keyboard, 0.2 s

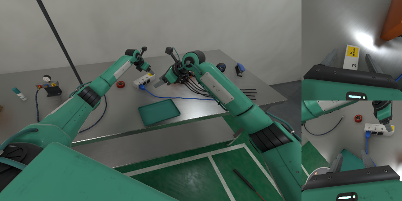R 42 402 513, -60 74 30, 45 1 89, 56. L -18 523 798, 44 79 43, 69 1 -72, 85. Camera 607, 0 73 69, 100 0 0

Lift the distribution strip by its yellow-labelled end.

L> d4 f22 w1 e1
